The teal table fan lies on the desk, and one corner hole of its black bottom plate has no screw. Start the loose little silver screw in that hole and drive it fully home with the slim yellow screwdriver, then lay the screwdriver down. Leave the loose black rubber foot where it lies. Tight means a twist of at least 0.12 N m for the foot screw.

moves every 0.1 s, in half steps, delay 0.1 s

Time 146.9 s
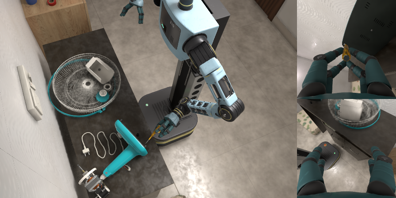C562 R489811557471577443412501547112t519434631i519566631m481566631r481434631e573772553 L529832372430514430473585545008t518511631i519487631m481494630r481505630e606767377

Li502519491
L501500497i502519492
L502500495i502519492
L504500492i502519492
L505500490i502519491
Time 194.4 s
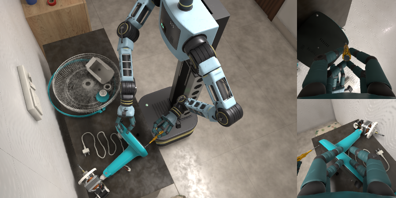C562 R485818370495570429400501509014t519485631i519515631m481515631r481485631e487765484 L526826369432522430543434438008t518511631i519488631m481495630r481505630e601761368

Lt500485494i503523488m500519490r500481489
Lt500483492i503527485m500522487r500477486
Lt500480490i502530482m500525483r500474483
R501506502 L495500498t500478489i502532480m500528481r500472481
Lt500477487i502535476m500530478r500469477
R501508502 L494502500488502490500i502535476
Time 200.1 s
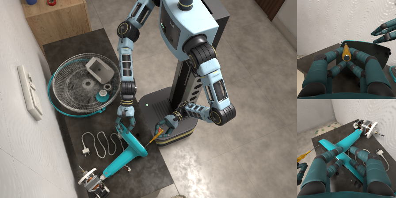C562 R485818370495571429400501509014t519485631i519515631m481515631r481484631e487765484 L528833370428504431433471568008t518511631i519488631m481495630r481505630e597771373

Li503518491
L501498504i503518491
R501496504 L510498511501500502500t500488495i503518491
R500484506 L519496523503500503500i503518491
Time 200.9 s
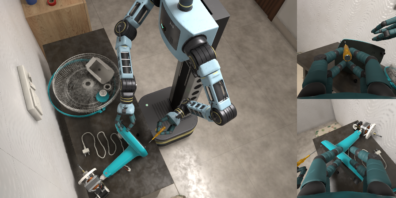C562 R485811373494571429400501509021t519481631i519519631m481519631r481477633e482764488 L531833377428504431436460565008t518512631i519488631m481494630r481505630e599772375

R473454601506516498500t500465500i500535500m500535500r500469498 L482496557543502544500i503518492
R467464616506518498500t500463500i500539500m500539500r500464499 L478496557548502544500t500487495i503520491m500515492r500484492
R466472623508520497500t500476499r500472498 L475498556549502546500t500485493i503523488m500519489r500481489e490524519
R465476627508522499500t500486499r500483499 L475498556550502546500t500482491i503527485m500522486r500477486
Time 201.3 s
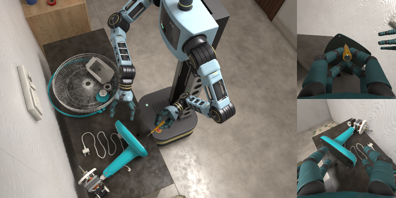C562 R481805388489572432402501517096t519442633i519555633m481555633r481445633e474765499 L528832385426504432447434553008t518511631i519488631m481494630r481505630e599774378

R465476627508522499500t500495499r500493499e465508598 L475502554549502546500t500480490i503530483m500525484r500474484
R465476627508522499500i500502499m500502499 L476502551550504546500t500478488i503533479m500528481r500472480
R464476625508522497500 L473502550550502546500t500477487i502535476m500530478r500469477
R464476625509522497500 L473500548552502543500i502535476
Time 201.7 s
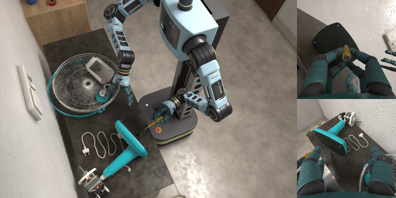C562 R474800410481575437405501531112t519434631i519565631m481566631r481434631e467766519 L524833394424504435471408528007t518511631i519488631m481495630r481505630e597780383

R462476626509522497500 L470502547552502543500i502535477
R463476628510522499500 L469504545552502543500i502535477r500470478
R465476627508522499500 L469506543552502543500i502535477
R464476625508522499500 L470508541552502543500i502535477
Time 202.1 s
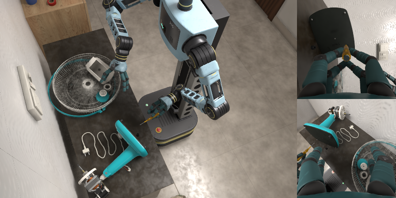C562 R468796431474578443409501542112t519434631i519566631m481566631r481434631e465763536 L519833401423505437494400499007t518511631i519488631m481495630r481505630e595783387

R467480616508520499500 L468510541552502543500i502535477
R471482602508518497500 L467512539552502543500i502535477
R477486583508514497500 L467512537553502542500i502535477
R482488564506510498500 L465512534553502541500i502535477
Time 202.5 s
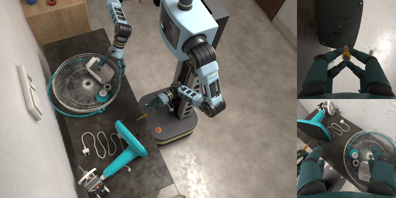C562 R464793447470580447414500550112t519434631i519566631m481566631r481434631e466760548 L514835407421504438515405474007t518511631i519488631m481495630r481505630e593786391

R489492540 L465514532555502540500i502535477
R495494521503504501500 L462516531555502540500i502535477
L462518531555502540500t501477488i502535477e470518522
L461520529555502540500i502535477
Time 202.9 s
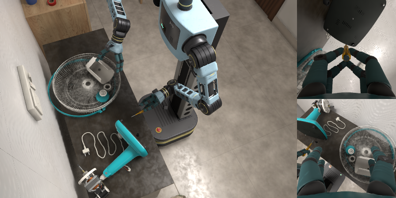C562 R462792453468581450415500553112t519434631i519566631m481566631r481434631e467757555 L507838413420505441537426444007t518511631i519488631m481495630r481505630e589791396

R503500501500500500500 L461522527555502540500i502535477
L461524527555502540500i502535477
L458524526557502539500i502535477
L458526524556502537500i502535477
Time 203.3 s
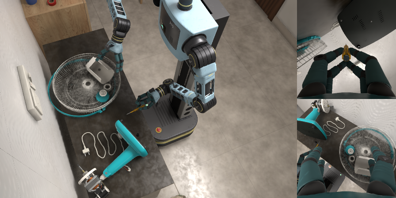C562 R462792453468581450415500553112t519434631i519566631m481566631r481434631e467757555 L500841417418505443550456425007t518511631i519488631m481495630r481505630e584794401

L455528523556502537500i502535477
L454532521555502535500i502535477
L456552514547502530500i502535477
L463576505533502522500i502535477
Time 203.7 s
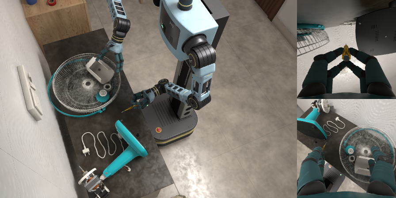C562 R462792453468581450415500553112t519434631i519566631m481566631r481434631e467757555 L493847421417505445554491417007t518511631i519488631m481495630r481505630e577796406

L469588496i502535477
L476584492i502535477
L482566492i502535477
L488546491503500497500i502535477
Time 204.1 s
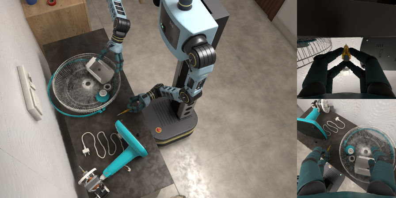C562 R462792453468581450415500553112t519434631i519566631m481566631r481434631e467757555 L488860420416504446554500416007t518511631i519488631m481495630r481505630e567798416

L495526493i502535477
L499512496i502535477
Lt500481491i502530482m500525484r500474483
Lt500487495i502522489m500517491r500482491
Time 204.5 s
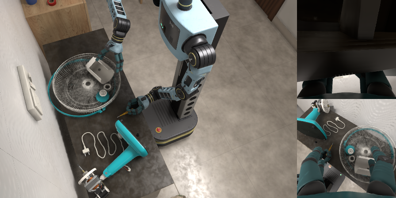C562 R462792453468581450415500553112t519434631i519566631m481566631r481434631e467757555 L487864419416505446554501416007t518511631i519488631m481495630r481505630e564798419

Lt500490496i502519491m500513493r500486493
Li502519491
Lt500488495i502518491m500514493
Li503518491
R503500497 L501500497i503518491
L503500497i503519491
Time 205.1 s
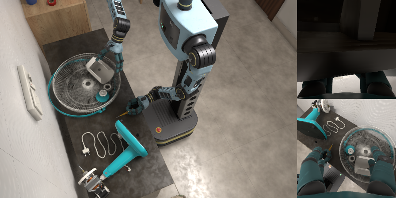C562 R462792453468581450415500553112t519434631i519566631m481566631r481434631e467757555 L487864419416506446554501416008t518511631i519487631m481494630r481505630e564798419

Li503519491
Li503519491
Li503519491
Li503519491
Li503519491
Li503519491
L502502499i503519491
L502504499i503519491
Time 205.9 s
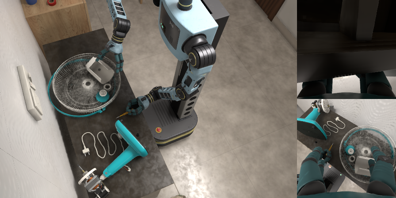C562 R462792453468581450415500553112t519434631i519566631m481566631r481434631e467757555 L487864419416506446554500416008t518511631i519487631m481494630r481505630e564798419

L502506499i503519491
L503506501i503518491
L502506499i503518491
L502504499i503518491
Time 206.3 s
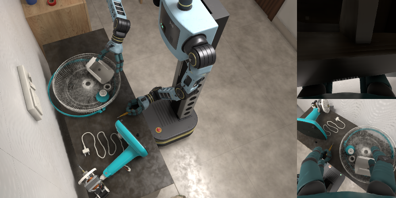C562 R462792453468581450415500553112t519434631i519566631m481566631r481434631e467757555 L487865419416506446554500416008t518511631i519487631m481494630r481505630e564798420

L502504499i503519491
L503504501i503519492
L503506501i503518492
Li503518492
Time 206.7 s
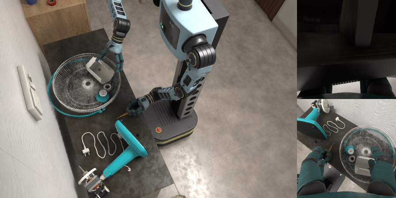C562 R462792453468581450415500553112t519434631i519566631m481566631r481434631e467757555 L487866419416506446554500416008t518511631i519487631m481494630r481505630e563798421

L502504499i503519491
L502506499t500487495i503520491m500515492r500484492
L502498499t500485493i503524488m500519489r500480489
Lt500484492i503525486m500521488r500479487
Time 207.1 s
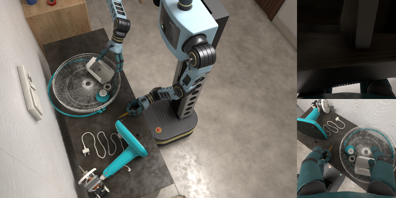C562 R462792453468581450415500553112t519434631i519566631m481566631r481434631e467757555 L487866419416505446554500416008t518511631i519487631m481494630r481505630e562797422

L502498499i503525486
Li502525487
Li502525487
Li502525487
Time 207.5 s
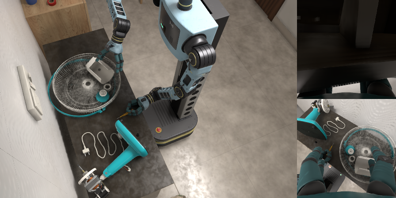C562 R462792453468581450415500553112t519434631i519566631m481566631r481434631e467757555 L487866419416506446554500416007t518511631i519488631m481495630r481505630e562798421

Lt500488495i502519491m500516491r500484491
Lt500496499i501507498m500506498r500494498
Lt500501500i500499500m500499500r500501500
Lt500503500i500497500m500497500r500503500
Lt500505499i500495499m500495499r500505499
Lt500510499i500490499m500488500r500513500
Lt501511500i500489500m500488501
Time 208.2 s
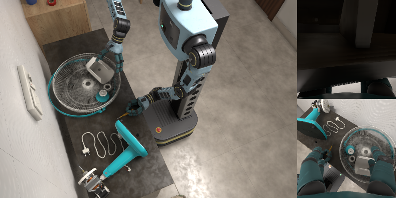C562 R462792453468581450415500553112t519434631i519566631m481566631r481434631e467757555 L487866419416506446554500416016t518515631i519484631m481491630r481509630e562798421

Lt501509500i500489500r500510501
Lt501510500i500488500m500491501r500509501
L510494505t500512499i500487499m500490500r500509500
L519486510t500512499i500487499m500491500r500509500
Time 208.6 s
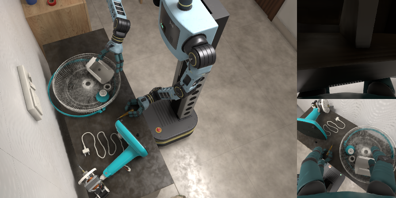C562 R462792453468581450415500553112t519434631i519566631m481566631r481434631e467757555 L487866419416506446554500416041t519528631i519471631m481478631r481522631e563798421

L533472520t500520499i500484500m500482500r500518500
L546456528t500522500i500478500m500473500r500528500
L561438540t500526501i500474501m500464500r500536500
L572422546t500516501i500479500
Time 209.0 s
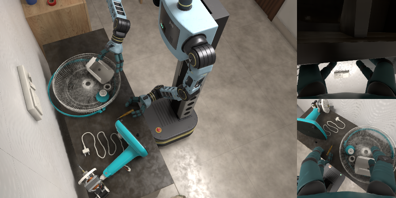C562 R462792453468581450415500553112t519434631i519566631m481566631r481434631e467757555 L492861422416506446554500416085t519551630i519451631m481457632r481543632e571798416

L580410552t500509501
L585404552t500504500
L580410550
L571420545
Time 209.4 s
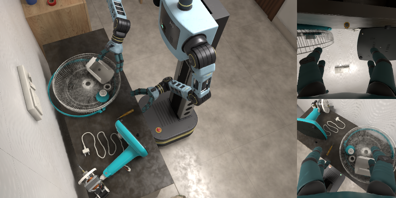C562 R462792453468581450415500553112t519434631i519566631m481566631r481434631e467757555 L505848430416507446554500416112t519565631i519434631m481435631r481565631e585795409

L557436535
L544450527
L528468518
hold
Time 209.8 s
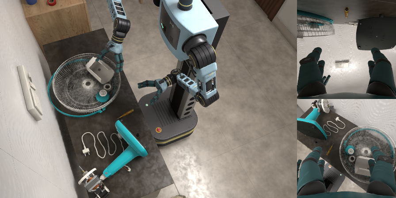C562 R462792453468581450415500553112t519434631i519566631m481566631r481434631e467757555 L514837436416507446554500416112t519566631i519434631m481434631r481566631e591793408

hold
hold
hold
hold
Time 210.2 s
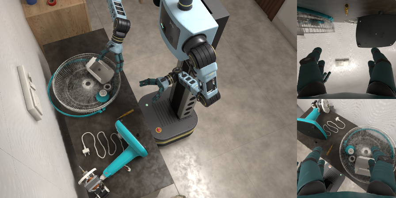C562 R462792453468581450415500553112t519434631i519566631m481566631r481434631e467757555 L515836436416506446554500416112t519566631i519434631m481434631r481566631e591793408

hold
hold
hold
hold
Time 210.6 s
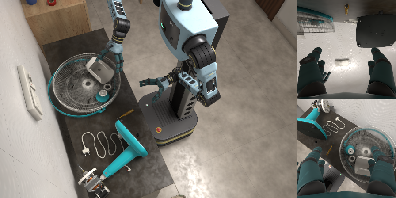C562 R462792453468581450415500553112t519434631i519566631m481566631r481434631e467757555 L515836436416506446554500416112t519566631i519434631m481434631r481566631e591793408

hold
hold
hold
hold
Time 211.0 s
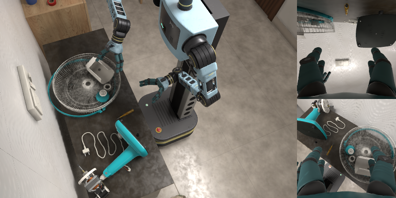C562 R462792453468581450415500553112t519434631i519566631m481566631r481434631e467757555 L515836436416506446554500416112t519566631i519434631m481434631r481566631e591793408

done
